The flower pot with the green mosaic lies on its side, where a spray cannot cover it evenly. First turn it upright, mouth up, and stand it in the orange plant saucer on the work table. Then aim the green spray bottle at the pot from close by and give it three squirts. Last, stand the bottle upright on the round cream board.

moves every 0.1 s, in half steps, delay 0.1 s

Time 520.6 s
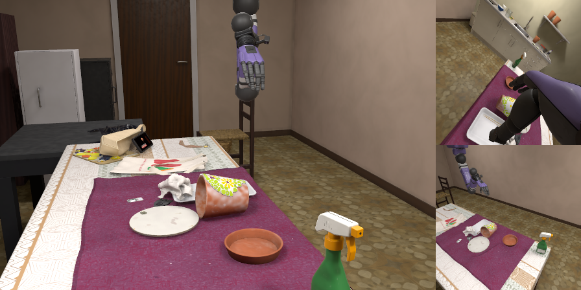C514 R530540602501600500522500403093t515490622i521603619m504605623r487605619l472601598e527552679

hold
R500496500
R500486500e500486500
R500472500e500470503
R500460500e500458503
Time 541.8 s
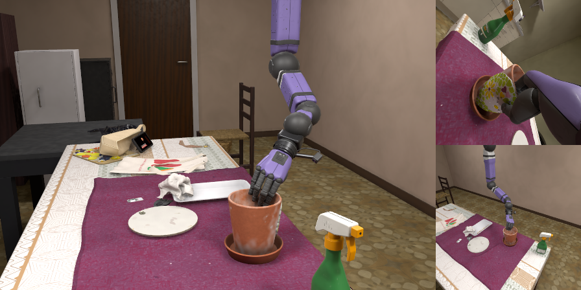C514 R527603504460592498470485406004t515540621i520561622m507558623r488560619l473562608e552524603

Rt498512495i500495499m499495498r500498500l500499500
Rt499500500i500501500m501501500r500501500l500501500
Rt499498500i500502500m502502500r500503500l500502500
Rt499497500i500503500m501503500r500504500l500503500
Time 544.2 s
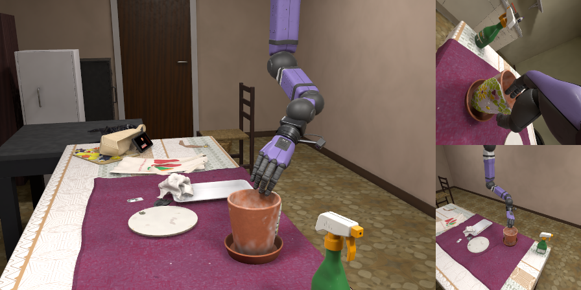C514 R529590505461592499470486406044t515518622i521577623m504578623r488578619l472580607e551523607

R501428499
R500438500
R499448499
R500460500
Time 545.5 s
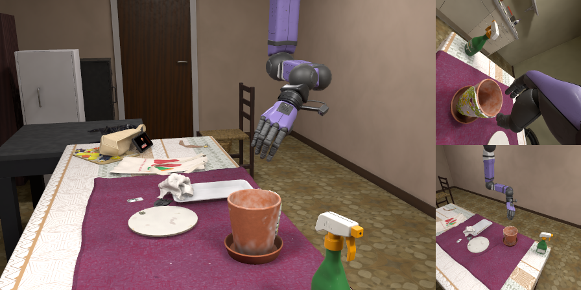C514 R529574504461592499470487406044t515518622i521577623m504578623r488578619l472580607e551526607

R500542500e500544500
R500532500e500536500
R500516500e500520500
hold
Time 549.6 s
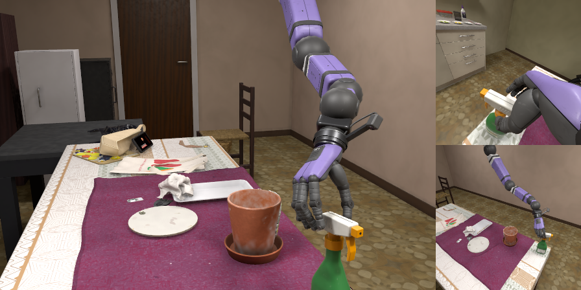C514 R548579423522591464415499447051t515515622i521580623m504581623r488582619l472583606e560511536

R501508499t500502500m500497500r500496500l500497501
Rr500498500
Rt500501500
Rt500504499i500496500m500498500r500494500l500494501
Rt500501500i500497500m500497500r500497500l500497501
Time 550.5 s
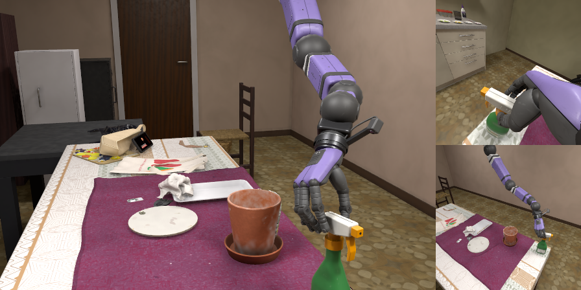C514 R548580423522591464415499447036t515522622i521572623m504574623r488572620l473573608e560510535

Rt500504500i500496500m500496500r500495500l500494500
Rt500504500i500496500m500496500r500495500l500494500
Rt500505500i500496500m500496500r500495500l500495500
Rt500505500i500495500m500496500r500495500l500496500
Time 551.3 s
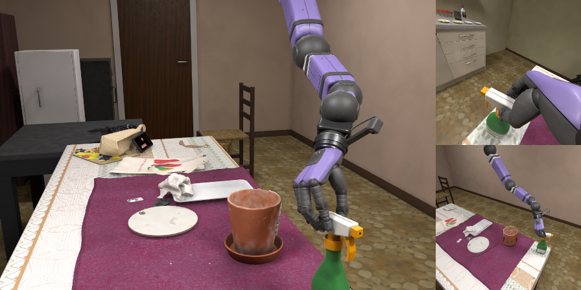C514 R548580423522591464415499447022t515527622i521564623m504564623r488562620l473561608e560510535

Rt500501500r500501500l500496500
Rt502518495i500489498m500495498r500499500l500499500
Rt504534486i499480495m500491496r500497499l500501500
Rt506543477i499475492m500487494r500494498
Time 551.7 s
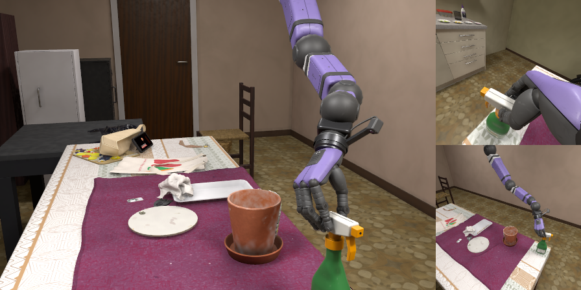C514 R548580423522591464415499447019t515528622i521563623m504562623r488562619l473558608e560510535

Rt506541477
Rt506542476i497475490m501485493l500498500
Rt506543476i494477491
hold
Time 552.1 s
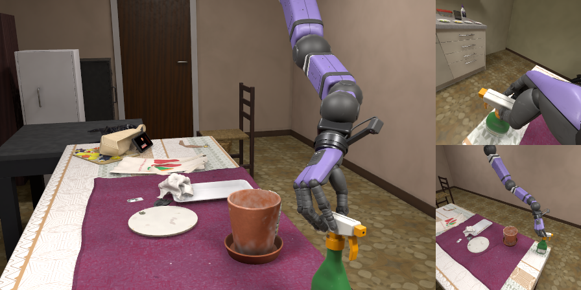C514 R548580423522591464415499447017t515529622i525561623m505561623r487561619l473558608e560510535

hold
hold
Rt505542476i504474491r501499500
R500498500
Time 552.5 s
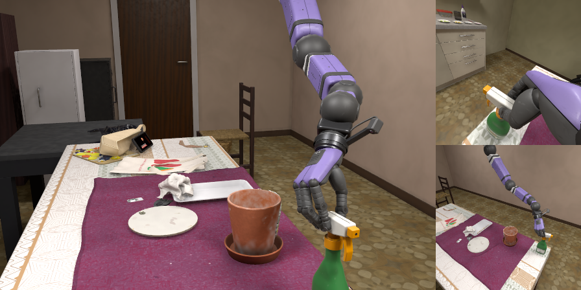C514 R548580423522591464415499447017t516529622i516562622m504561623r487558618l473557607e560510535

R503484500
R501468499
R486450491
R462442485501496499500
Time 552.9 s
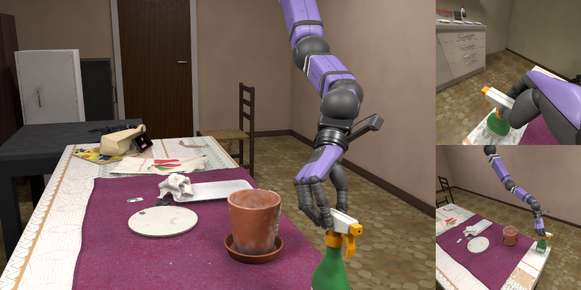C514 R549577423522591464415499447017t516529622i520563623m505561623r488560619l473557607e560511537

R430450485501494499500
R409466488501492499500t504542476r500496499
R394484496501490499500
R391490502500488500500
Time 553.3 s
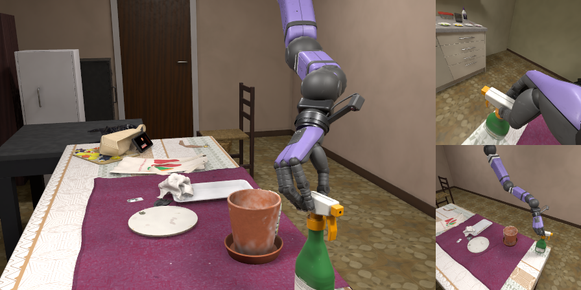C514 R534569421524591466418501443017t516529622i520563623m505561623r488560619l473557607e550511536

R389496512500488500500
R390500522500488500500
R392498530501488499500
R395498536500488500500
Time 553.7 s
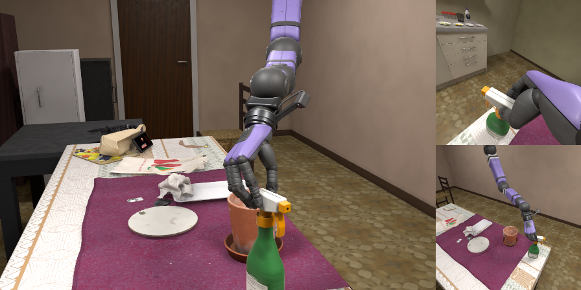C514 R511569424527591469423502436017t516529622i520562623m505561623r488560619l473557607e537512539

R396496540500488500500
R399498546500488500500
R400496550499488499500
R404496555499488499500
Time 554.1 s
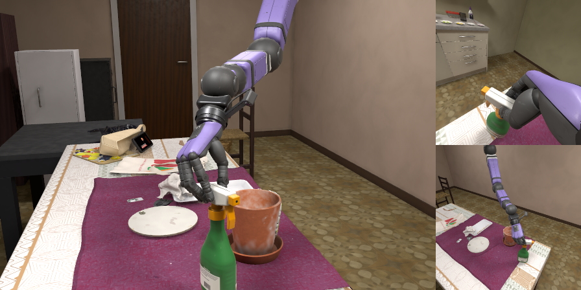C514 R490569432530591472429502430017t516529622i520562623m505561623r488560619l473557607e524512544

R405496559500490500500
R408496562501490499500t503542476
R412496567501490499500
R413494571500490500500
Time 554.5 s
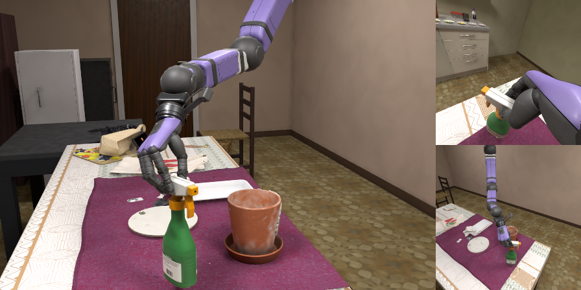C514 R471569445533591474434502425017t515529622i520562623m505561623r488560619l473557607e512509550

R420496575500490500500
R424494580500492500500
R428492584500492500500
R435494589500492500500
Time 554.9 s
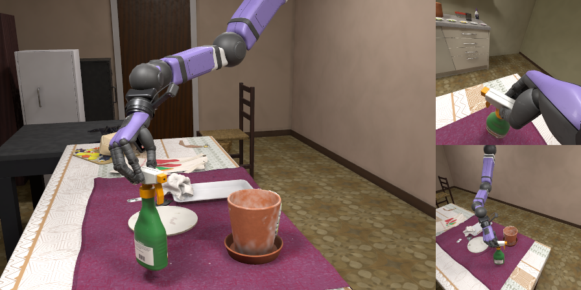C514 R455568461534591476439502421017t514529622i520562623m505561623r488561619l473557607e502507557

R438494592499494499500
R445496594497496500500
R453504588499496501500
R465514580
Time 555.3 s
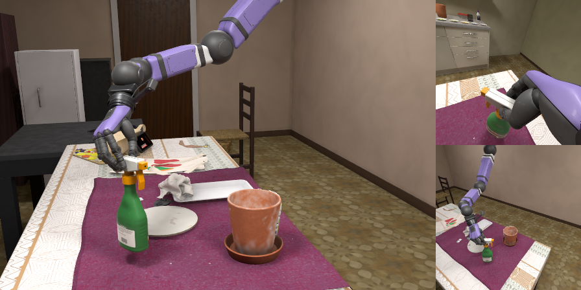C514 R443568480535591476442500418017t514529622i520562623m505561623r488561619l473557607e495507567

R474518567500498500500
R480520556
R487518542
R490514531
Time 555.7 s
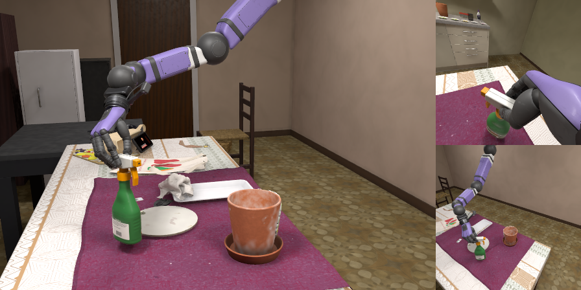C514 R438572493535591476443500418017t514529622i520562623m505561623r488561619l473557607e493507573

R494506517
hold
hold
hold
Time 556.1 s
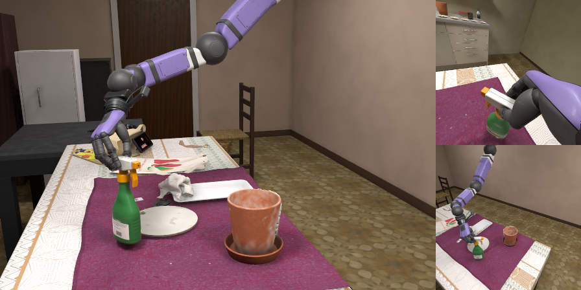C514 R437574496535591476443500418017t514529622i520562623m505561623r488561619l473557607e493507574

hold
R500496500499500501500
R500500500
R500506500
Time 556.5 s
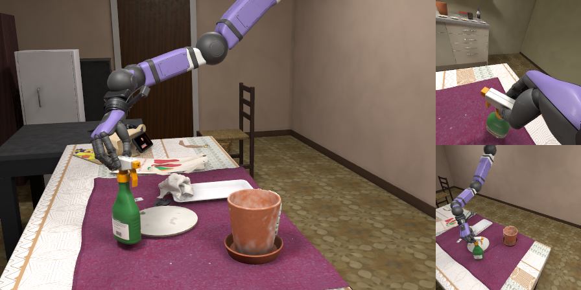C514 R437574496534591476443500418017t514529622i520562623m505561623r488561619l473557607e493508575

R497510500500500497500
R497514500
R494516500499500499500
R497516500i499475491r500494498
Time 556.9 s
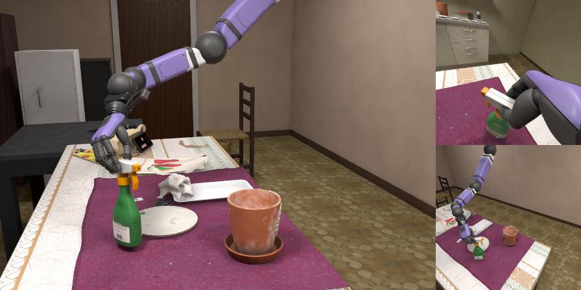C514 R437577496535590476443500418017t514529622i520562623m505561623r488561619l473557607e491506574

R497510500
R499508499
R499504499t506543476i493480493m500486494
Ri492483494
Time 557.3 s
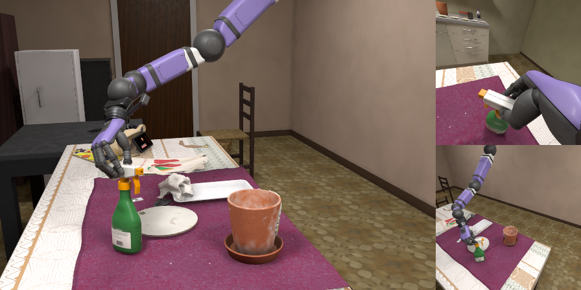C514 R437580496536590476443500418017t513528622i528559622m505561623r487563620l473557607e490505573

Ri494481493m499486494r501491497
Rt508543476i499477492
hold
hold
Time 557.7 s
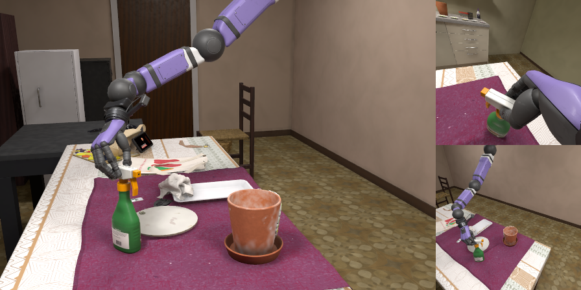C514 R437580496535590476443500418018t514529622i520562623m503561623r488561619l473557607e490505574

R500502500
R500504500
R500504500
Rr500495498
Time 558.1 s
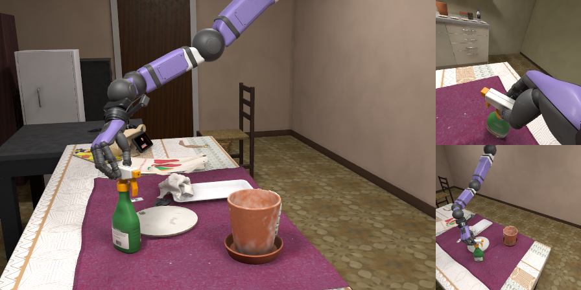C514 R436580496535590475444499417017t514529622i520561623m503561623r488560619l473557607e490505573

hold
R501504501
hold
hold
R500498500500500500500
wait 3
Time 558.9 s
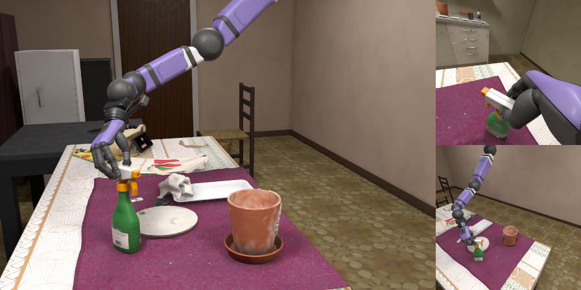C514 R436580496535590475444499417017t514529622i520562623m503561623r487560619l473557607e490504573

R500498500
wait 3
Rt506542477i500477492
R500500500t502522492i500489497m501494497r500498499
Rt499500500i499500500m500501500r500501500
Rt500499500i496502500m500502500r500501500l500502500
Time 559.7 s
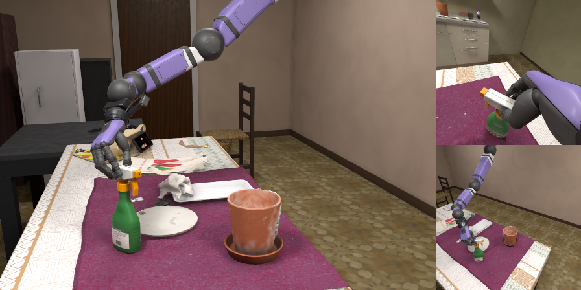C514 R436580496535590475444499417018t515528622i523562623m503562623r487561619l473557607e490505573

Rt500497500i498502500m500502500r500502500l500503500
Rt500497499i499503500m500503500r500504500l500505500
Rt501494499i500510500m500508499r500508500l500510500
Rt501488500i501516500m500515500r500516500l499520499
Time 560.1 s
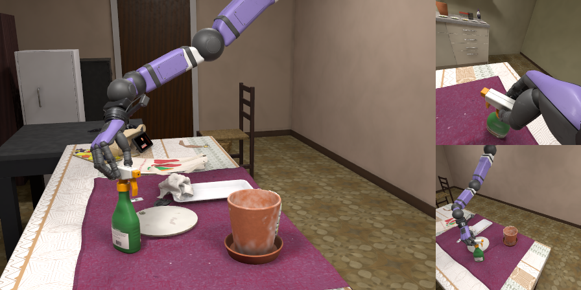C514 R436580496535590475444499417025t514525622i520565623m503565623r487564619l473561608e490505573

Rt501487500i501517500m501516500r501514500l498520498
Rt500491500i501510500r501513500l500514498
Rt500497500l500508498
hold
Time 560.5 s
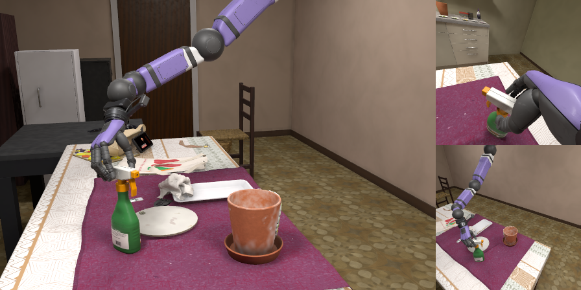C514 R436580496535590475444500417055t515512622i521582623m504581623r488581619l472581606e490505573

hold
hold
R496482504501500499500t500494500i500506500m500506500r500506500l500505499
R491466508500500497500t500486500i500514498m500515500r500512500l500512496
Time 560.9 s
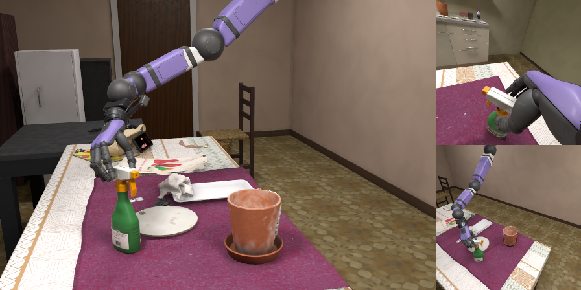C514 R437580496535590476444500417055t515513622i521583623m504582623r488583619l472584605e490505574

R487458509493508495500t500484500i500515498m500516500r500515500l500512495
R491464508487518495500
R498476507482526495500r500506500
R501486504478530496500
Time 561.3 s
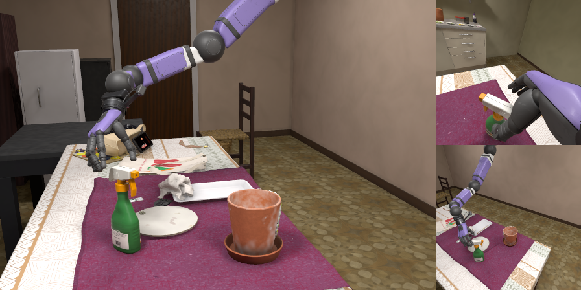C514 R434572497535588468437497422086t515497622i521598621m504598623r488598620l472597601e494510578

R501492504478532496500
R506494503478532496500
R506496503478534496500
R508498503478534496500
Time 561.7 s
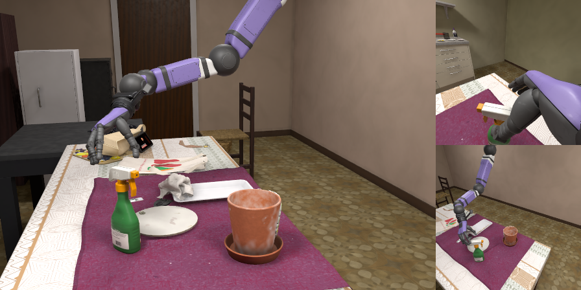C514 R434569498528580447421488440087t515496622i521598621m504599623r488600620l472597601e507520582

R511498503478534496500
R510496505478532496500
R511496506478532496500
R511494506478534496500
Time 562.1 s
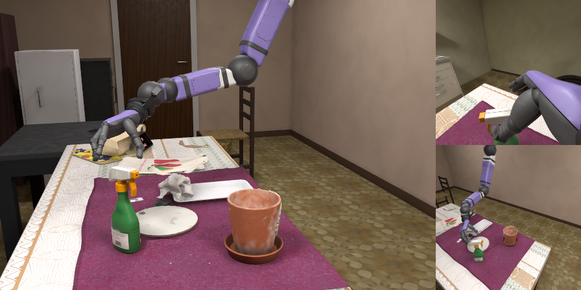C514 R436568498515570430409483463087t515496622i521598621m504599623r488600620l472597601e522527586

R515496508478534496500
R514496509479534498500
R514494509479532498500
R515496508478532496500
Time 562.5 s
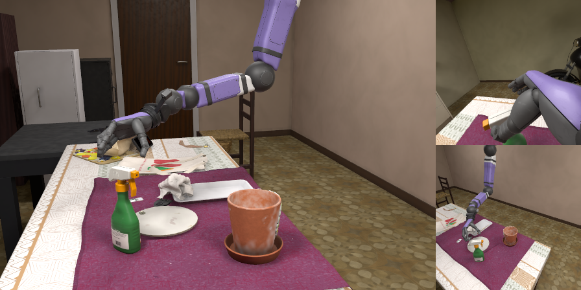C514 R438567500498558418402481489087t515496622i521598621m504599623r488600620l472597601e535532588

R517498509478534496500
R518498508478534496500
R519500509478532496500
R519502509478532496500
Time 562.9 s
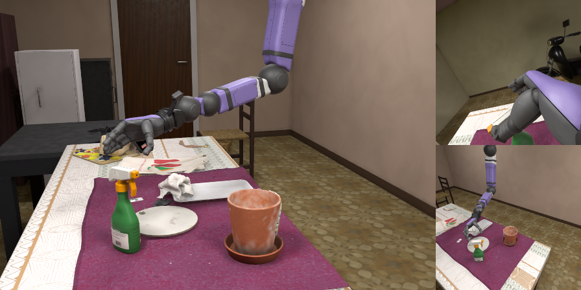C514 R441566502480544413402484515087t515496622i521598621m504599623r488600620l472597601e545533591

R522506510478532496500
R525508510476532495500
R525510510478530496500
R524508508480528496500
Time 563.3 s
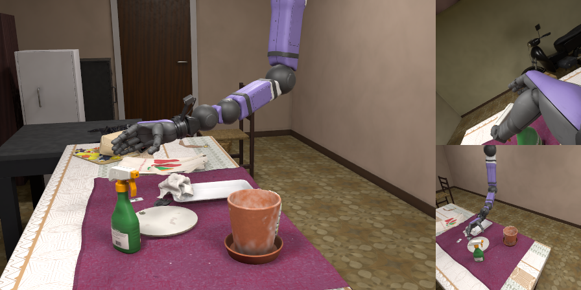C514 R445566504461531413408491538087t515496622i521598621m504599623r488600620l472597601e549533592

R521508508485524498500
R517506506487520498500
R513506505490514498500
R508504503492510497500
